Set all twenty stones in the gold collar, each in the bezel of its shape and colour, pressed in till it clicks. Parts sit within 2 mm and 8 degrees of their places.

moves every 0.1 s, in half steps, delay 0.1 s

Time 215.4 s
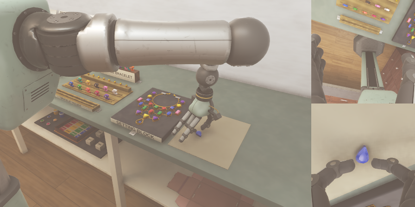C532 R540645425495600497415494448024t500478629i523602629m500520631r477602629e544538362 L408525505500600500594500466126t500576645i523426647m500426647r477426647e359464446

R498502498
R498506498
R498508498
R498508498
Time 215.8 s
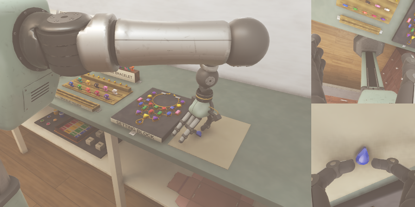C532 R540647425495600497415494448024t500478629i523602629m500520631r477602629e544539362 L408525505500600500594500466126t500576645i523426647m500426647r477426647e359464446

R498506498
R498502500
R498500500
hold
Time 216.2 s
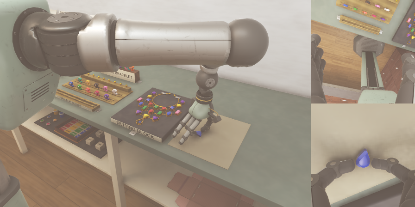C532 R540648425495600497415494448024t500478629i523602629m500520631r477602629e544539363 L408525505500600500594500466126t500576645i523426647m500426647r477426647e359464446

hold
Rt500501500m500498500
Rt500505500m500495500
hold
Rm500495500
Rt500499500m500499500
Rt500500499i500498502m500496498r500498502
Ri500495505r500494505
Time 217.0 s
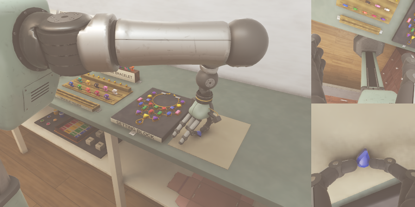C532 R540648425495600497415494448018t500481629i523602629m500516631r477603629e544539363 L408525505500600500594500466126t500576645i523426647m500426647r477426647e359464446

R496494498t500502499i500494505m500496498
R494486498500498500500r500494505
R490478501500490500500i500496503r500494504
R480472503500480500500t500503499i500496503r500494504
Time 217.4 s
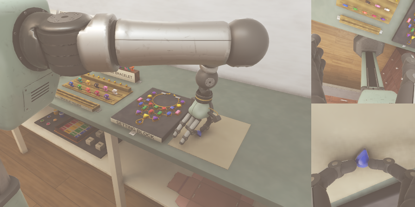C532 R539646425495600497416494446016t500481629i523597634m500515630r477596634e544538362 L408525505500600500594500466126t500576645i523426647m500426647r477426647e359464446

R464468506500466500500i500495503
R450470509500454500500i500496503m500497499r500496503
R443474512500442498500i500496502
R440480510500436498500i500497502
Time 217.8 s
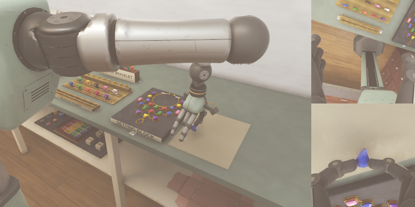C532 R533641427496600496431494428016t500481629i523592637m500515630r477591638e544537363 L408525505500600500594500466126t500576645i523426647m500426647r477426647e359464446

R438484510500432500500e496486536
R440486510498430500500e497484542
R440486510498430500500e497486542
R438488510500432502500e491488547
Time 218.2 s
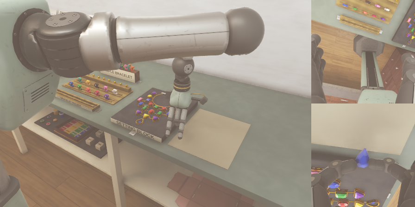C532 R518637429499600494482494402016t500482629i523589639m500515631r477589640e544534373 L408525505500600500594499466126t500576645i523426647m500426647r477426647e360465446

R437490510500432500500
R438490510500430500500
R438492510500432500500
R439492512500432500500
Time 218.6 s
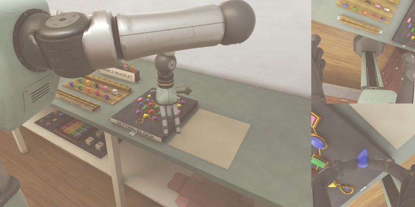C532 R505635431502600494534494406016t500482629i523589639m500515631r477589640e542532383 L408525505500600500594499466126t500576645i523426647m500426647r477426647e360465446

R439494512500432500500
R438496510500432500500e480488557
R438500510500434500500
R440502510500440500500
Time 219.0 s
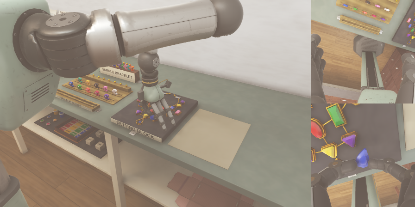C532 R494635434505600496572494431016t500482629i523589639m500515631r477589640e539530392 L408525505500600500594500466126t500576645i523426647m500426647r477426647e360465446

R446510507500450500500
R458516507500460500500
R476516504500474500500
R490514501500484500500
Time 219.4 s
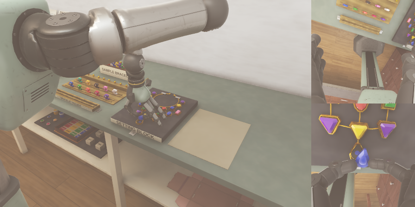C532 R482637436506600498594494467016t500482629i523589639m500515631r477589640e533531405 L408525505500600500594499466126t500576645i523426647m500426647r477426647e360465446

R498508498
hold
hold
hold
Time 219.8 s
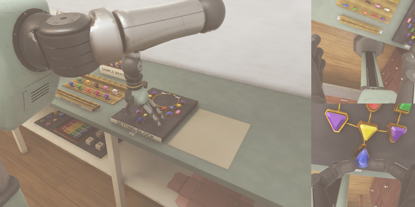C532 R482639436506600498596494471016t500482629i523589639m500515631r477589640e533532405 L408525505500600500594500466126t500576645i523426647m500426647r477426647e360465446

R496500498510500497500
R494502498518498495500
R496504496
R498504498
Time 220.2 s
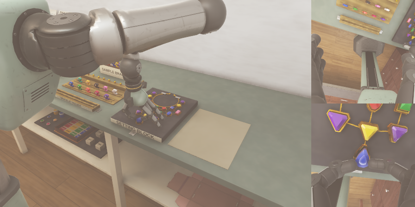C532 R481640436508600506596494472016t500482629i523589639m500515631r477589640e534533404 L408525505500600500594499466126t500576645i523426647m500426647r477426647e360465446

R498504500
R498504500
hold
hold
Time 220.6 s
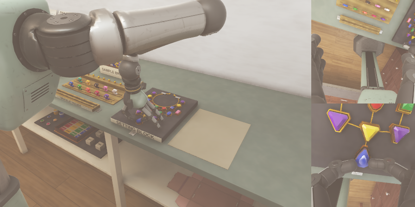C532 R481641436508599506596494471016t500482629i523589639m500515631r477589640e534534404 L408525505500600500594499466126t500576645i523426647m500426647r477426647e360465446

hold
Rt500501499m500498499
Rt500500499m500499500
Rt500499500m500501500
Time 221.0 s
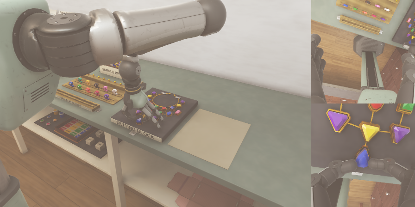C532 R481641436508599506596494471016t500482629i523589639m500515631r477589640e534534404 L408525505500600500594500466126t500576645i523426647m500426647r477426647e360465446

hold
Rt500498500m500502500
Rt500497500i500506496m500504500r500506496
Rt500498500i500509493r500509493
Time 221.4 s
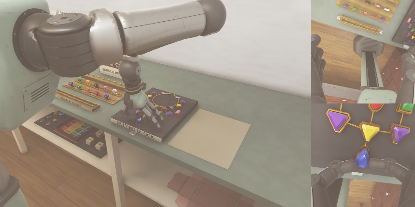C532 R481641436508599506596494471018t500481629i523589639m500516631r477589640e534534404 L408525505500600500594499466126t500576645i523426647m500426647r477426647e360465446

Ri500511492r500510492
Ri500508494r500508493
Ri500505496r500506495
Ri500502498
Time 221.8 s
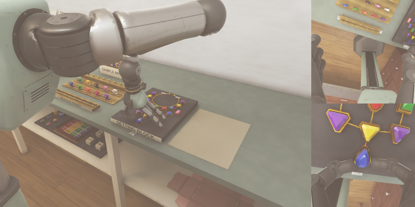C532 R481641436508599506596494471023t500479629i523601631m500519631r477600631e534534404 L408525505500600500594499466126t500576645i523426647m500426647r477426647e360465446

hold
R498496500496500498500r500501499
R498492500486500497500i500501499
R508488499484500497500
R526488496490500497500e502484496
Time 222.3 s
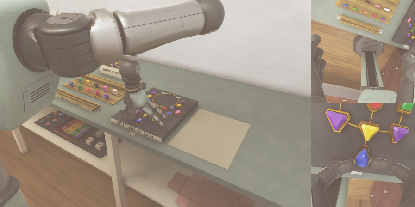C532 R482640436509600499596491472023t500479629i523602630m500519631r477602629e532532407 L408525505500600500594500466126t500576645i523426647m500426647r477426647e360465446

R532496494
R516510495
R502518496
R498524498500500498500t500499502
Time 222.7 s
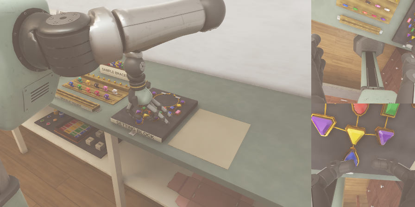C532 R486640435510599497595489472022t500481626i523602629m500520631r477602629e533532405 L408525504500600500594500466126t500576645i523426647m500426647r477426647e360464446

R498524498
hold
Rt500494507
Rt500492509
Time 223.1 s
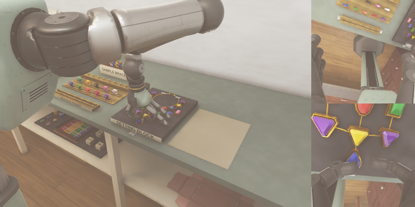C532 R485641436510599498596490472018t500484623i523602629m500520631r477602629e533533405 L408525505501600500594499466126t500576645i523426647m500426647r477426647e360465446

Rt500491510
R504506496t500485511m500504500
R502490496t500480510m500507500
R504474494t500474509m500510500
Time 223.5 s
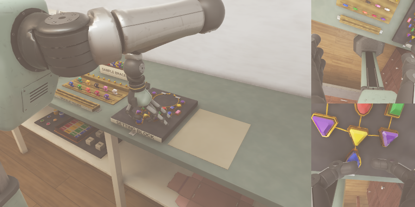C532 R486640436510599497596490472022t500481627i523602629m500521631r477602629e533532404 L408525505501600500594499466126t500576645i523426647m500426647r477426647e360465446

R505462490500500500500t500470507m500512503
R517452481t500479506m500512507
R534448468500500502500t500496503m500509508
R545448455500500504500t500506501m500505505
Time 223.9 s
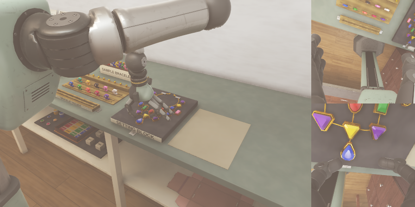C532 R490632433510600497596490472064t500453636i523602629m500535635r477602629e537527394 L408525505501600500594499466126t500576645i523426647m500426647r477426647e360464446

R553454449t500509499m500502502e532486398
R553464453500500502500e524496402
R546472459500500502500e518508411
R536480466500500502500t500501500e510512429
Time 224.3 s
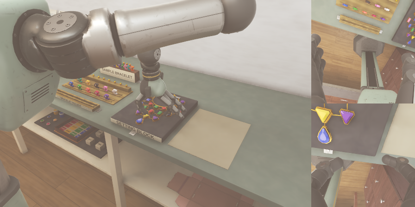C532 R501623423507600498596493472060t500460637i523602629m500538639r477602629e543527372 L409525504500600500594500466126t500576645i523426647m500426647r477426647e360465446

R524488474
R513492485
R504496494
hold
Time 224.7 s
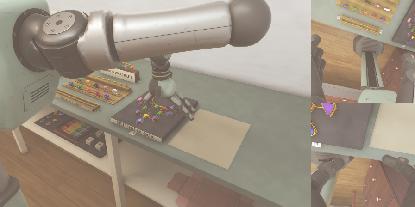C532 R506620418506600499596494472060t500461637i523602629m500538639r477602629e544528364 L408525505500600500594500466126t500576645i523426647m500426647r477426647e360465446

R498498500500500500500
hold
R498498498
hold
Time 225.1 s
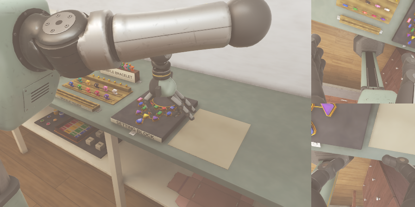C532 R506620418506600498596494472060t500461637i523602629m500538639r477602629e544528364 L408525505500600500594500466126t500576645i523426647m500426647r477426647e360465446

hold
hold
hold
hold
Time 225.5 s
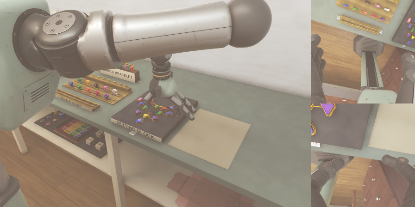C532 R506620418506600498596494472060t500461637i523602629m500538639r477602629e544528364 L408525505500600500594500466126t500576645i523426647m500426647r477426647e360465446

hold
hold
hold
hold
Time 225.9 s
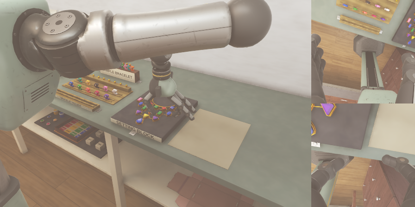C532 R506620418506600498596494472060t500461637i523602629m500538639r477602629e544528364 L408525505500600500594500466126t500576645i523426647m500426647r477426647e360465446

done
